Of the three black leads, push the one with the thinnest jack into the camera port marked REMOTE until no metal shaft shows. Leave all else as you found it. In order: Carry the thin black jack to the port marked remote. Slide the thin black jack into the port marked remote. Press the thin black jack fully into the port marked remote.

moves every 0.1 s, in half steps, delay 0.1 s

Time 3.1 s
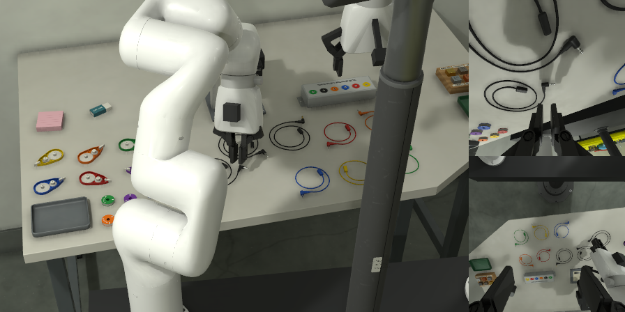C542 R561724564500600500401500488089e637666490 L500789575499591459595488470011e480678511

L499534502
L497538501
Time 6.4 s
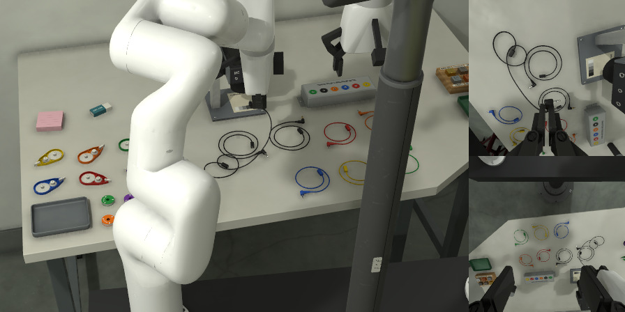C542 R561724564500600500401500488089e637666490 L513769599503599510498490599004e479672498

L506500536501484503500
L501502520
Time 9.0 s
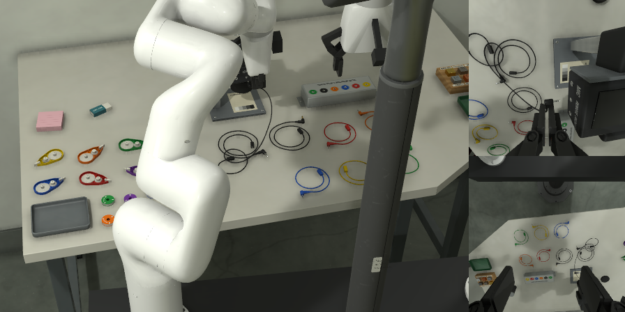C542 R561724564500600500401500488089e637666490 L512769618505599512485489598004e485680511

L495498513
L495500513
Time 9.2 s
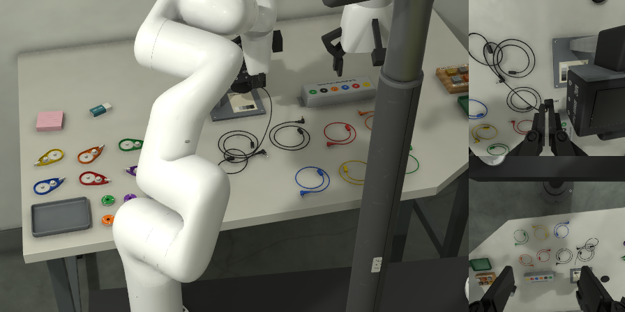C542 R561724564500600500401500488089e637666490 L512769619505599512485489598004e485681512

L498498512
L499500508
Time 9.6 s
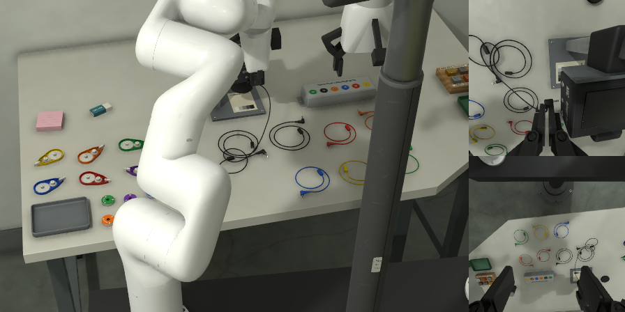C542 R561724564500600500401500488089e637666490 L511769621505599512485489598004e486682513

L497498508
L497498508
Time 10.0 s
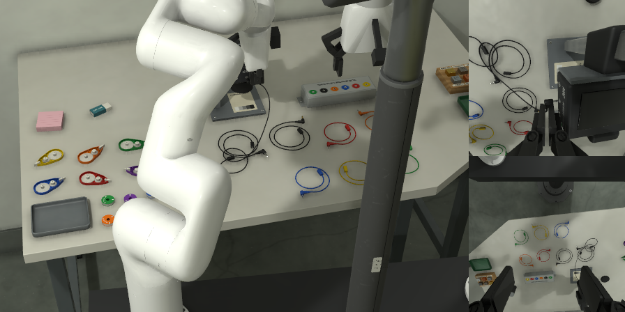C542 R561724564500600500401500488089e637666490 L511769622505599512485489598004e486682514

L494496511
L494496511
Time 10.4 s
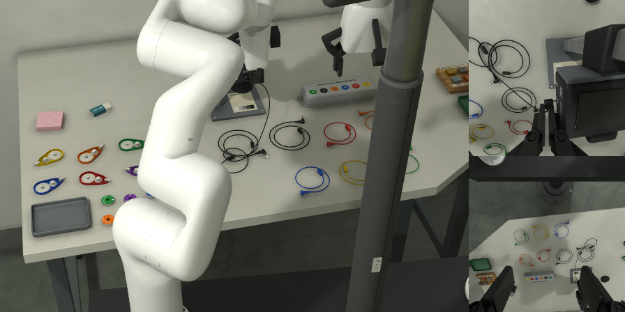C542 R561724564500600500401500488089e637666490 L511769622505599511485490598004e486683514

L497498501
hold
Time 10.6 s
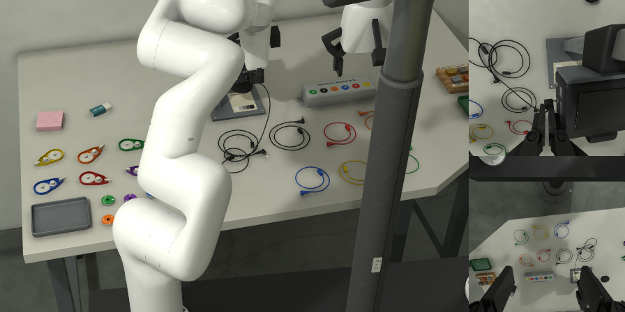C542 R561724564500600500401500488089e637666490 L511769622505599511485490598004e486683514

hold
hold
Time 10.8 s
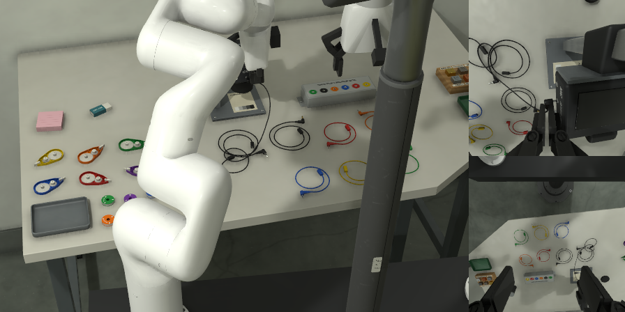C542 R561724564500600500401500488089e637666490 L511769622505599512485489598004e486683514

L497498501500500500510
L497498501500500500504
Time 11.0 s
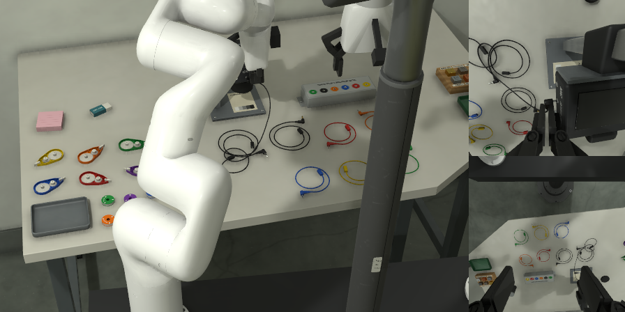C542 R561724564500600500401500488089e637666490 L511769622505599512485489598004e486683514

hold
L498496506
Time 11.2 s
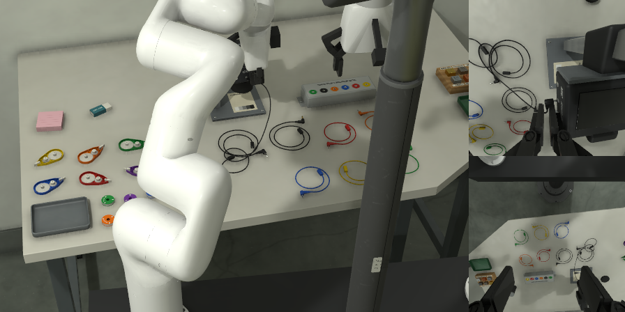C542 R561724564500600500401500488089e637666490 L511769622505599511485490598013e486682514

L499494504
L499486504
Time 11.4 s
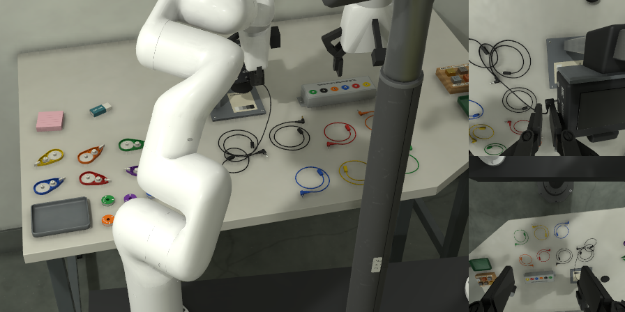C542 R561724564500600500401500488089e637666490 L511769622505599511485490598014e486682514

L497480501
L496480494
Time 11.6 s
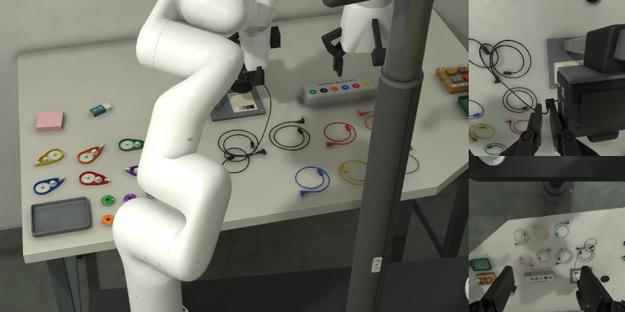C542 R561724564500600500401500488089e637666490 L511768622505599512485489598010e485682513

L493494485500500500490
L491502479496496499500
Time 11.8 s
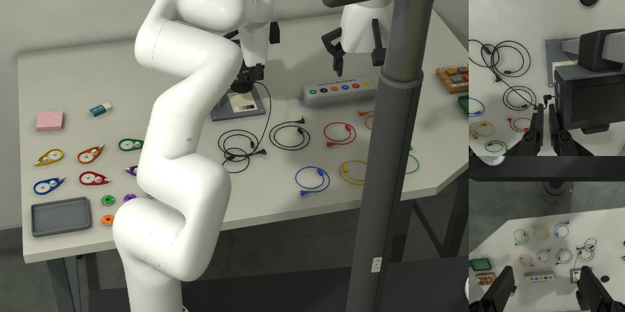C542 R561724564500600500401500488089e637666490 L510766621505599512485489598007e485681512

L489508479492492497500
L492516486488490498500
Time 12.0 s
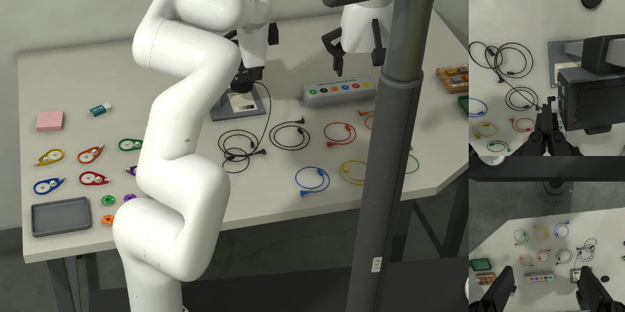C542 R561724564500600500401500488089e637666490 L509766619506599511483490598000e484680511

L495516496488490498500
L500512504
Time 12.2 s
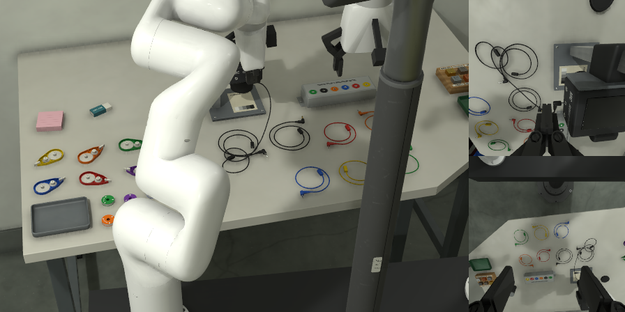C542 R561724564500600500401500488089e637666490 L508768618506600507480494598000e484681513

L500506504
L499502508
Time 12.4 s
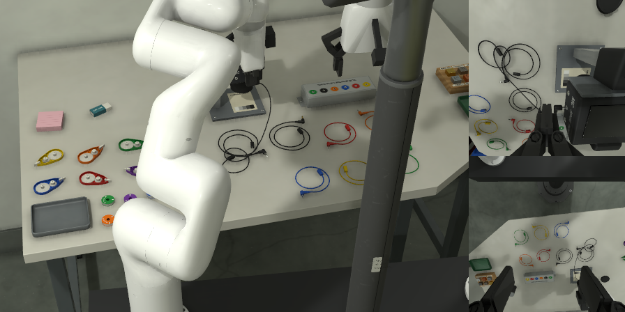C542 R561724564500600500401500488089e637666490 L508769618506600505478496597000e484682514

L497498509
L497500509
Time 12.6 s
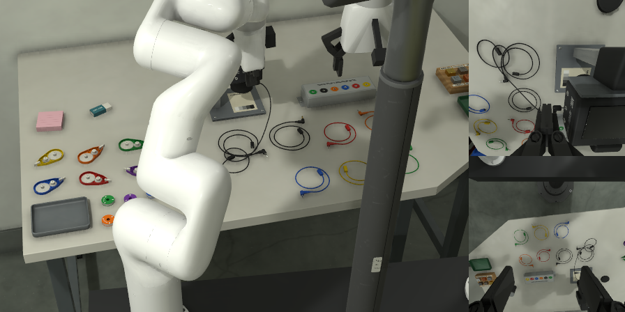C542 R561724564500600500401500488089e637666490 L508769619507600505478496597000e485682514

L495498509
L494496511
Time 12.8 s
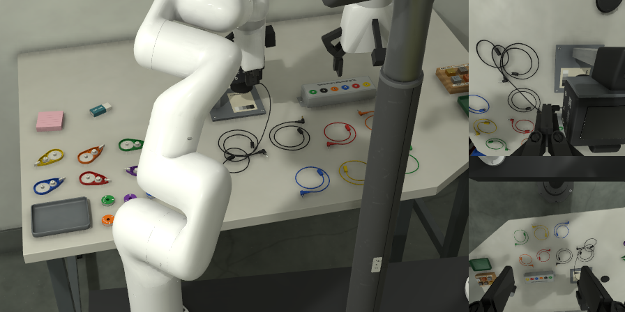C542 R561724564500600500401500488089e637666490 L508769620507600505478497597000e485683515

L491494514
L491496514
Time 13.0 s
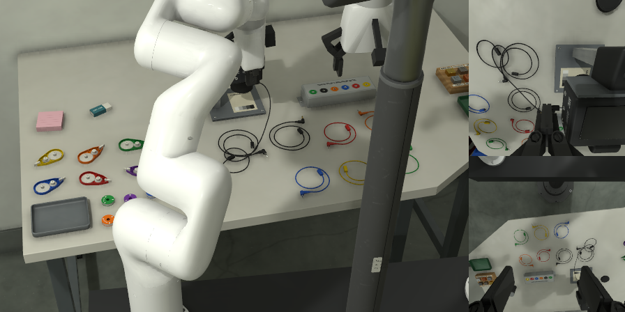C542 R561724564500600500401500488089e637666490 L508769620507600504478497598000e485683515

L490494516
L490494516
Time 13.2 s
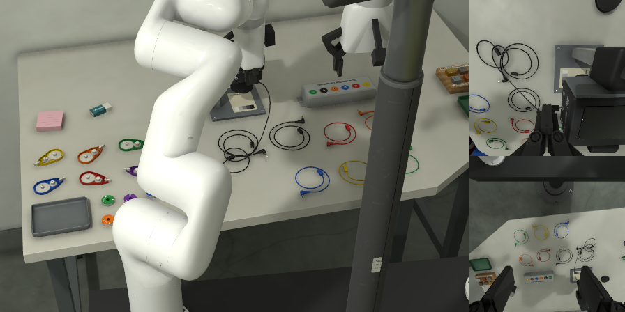C542 R561724564500600500401500488089e637666490 L508769620507600504478498598000e485683516

L489496517
L490496516
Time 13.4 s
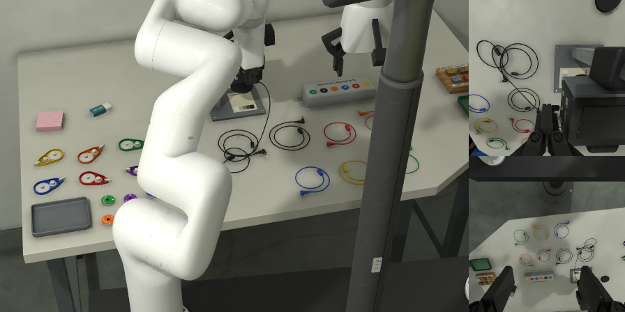C542 R561724564500600500401500488089e637666490 L508769621507600504478498598000e485684516

L491496514
hold
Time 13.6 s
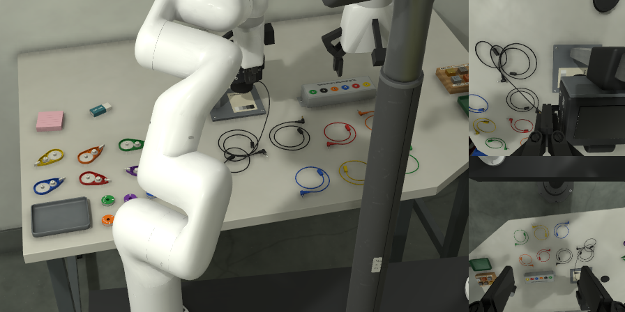C542 R561724564500600500401500488089e637666490 L508769621507600504478498598000e485684516

hold
hold
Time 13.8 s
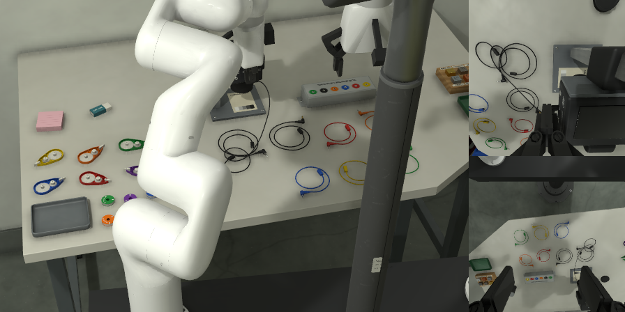C542 R561724564500600500401500488089e637666490 L508769621507600503478498598000e485684517

hold
hold
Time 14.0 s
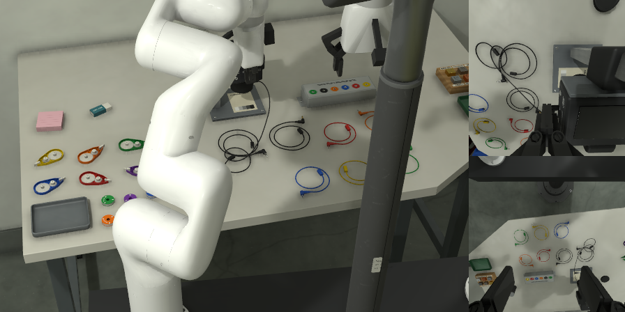C542 R561724564500600500401500488089e637666490 L508769621507600503478498598000e485684517

hold
hold
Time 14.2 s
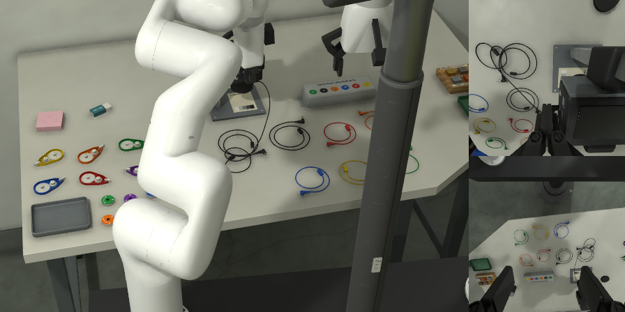C542 R561724564500600500401500488089e637666490 L508769621507600503478498598000e485684517

hold
hold
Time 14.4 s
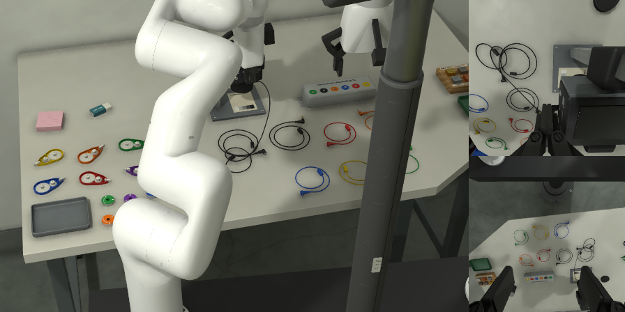C542 R561724564500600500401500488089e637666490 L508769621507600503478498598000e485684517

hold
hold
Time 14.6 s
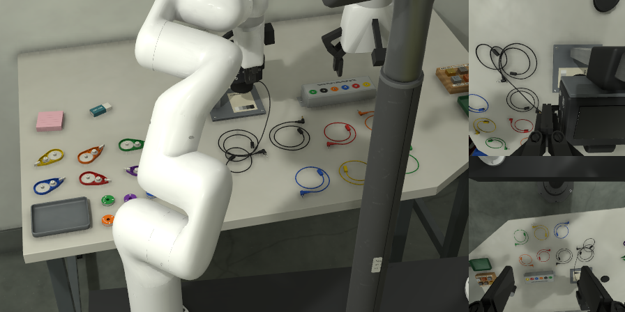C542 R561724564500600500401500488089e637666490 L508769621507600503478498598000e485684517

L497496501
L503494486504498501519
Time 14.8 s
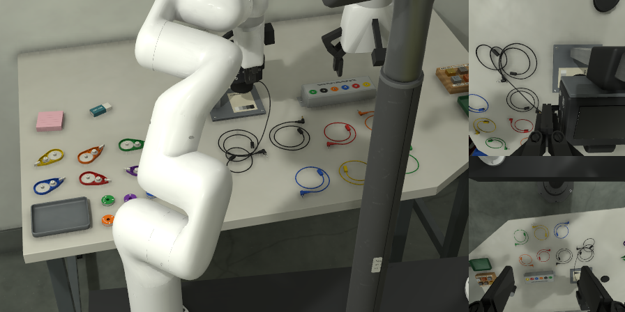C542 R561724564500600500401500488089e637666490 L508769621507600503478498598000e485684517

L507488469
L515482452502500501540
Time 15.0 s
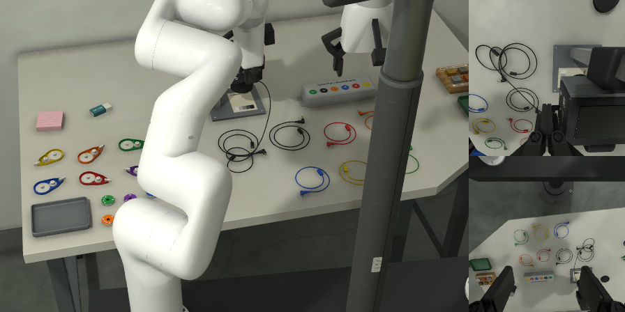C542 R561724564500600500401500488089e637666490 L508768621506600504477497597000e485683515

L518476439500502500540
L515468431500500500540
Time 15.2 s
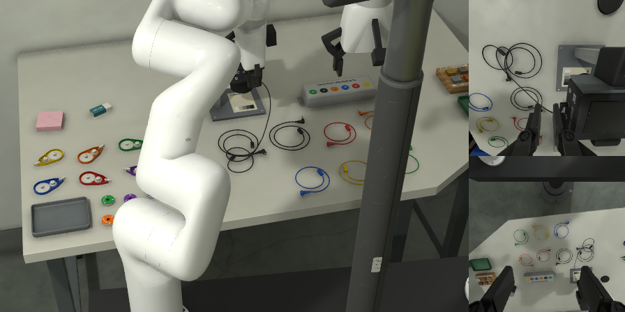C542 R561724564500600500401500488089e637666490 L509767616506600505477497597027e484680512

L513464430500500500540
L516466433500500500527
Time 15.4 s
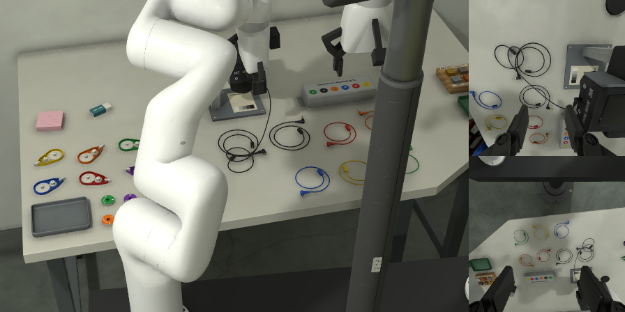C542 R561724564500600500401500488089e637666490 L511764610506600505478496597062e482676506

L513472447
L510476461
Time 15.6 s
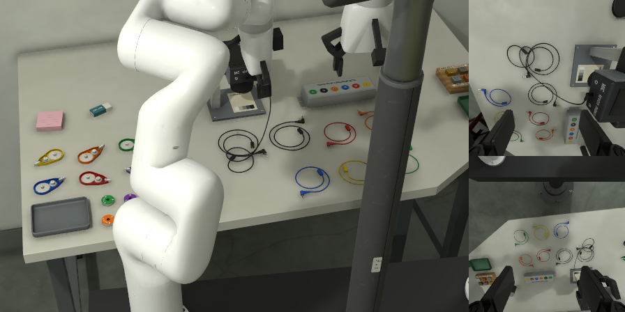C542 R561724564500600500401500488089e637666490 L513760602507600506478496597089e479672498

L506488479
hold
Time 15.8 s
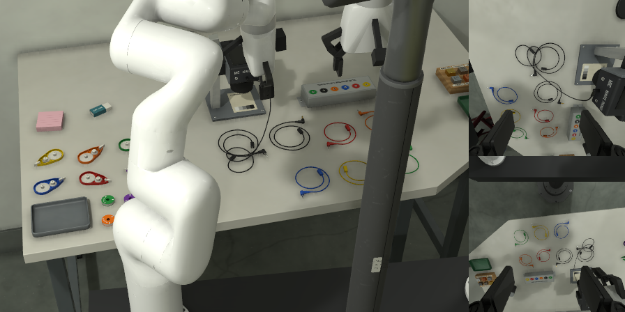C542 R561724564500600500401500488089e637666490 L513758599507600506478496597089e478671497

hold
hold
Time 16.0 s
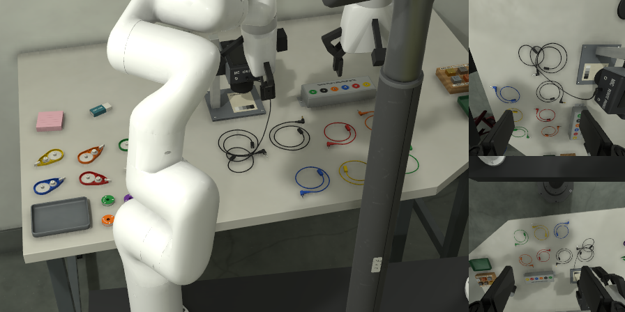C542 R561724564500600500401500488089e637666490 L514757598507600506478496597089e477671496

hold
hold
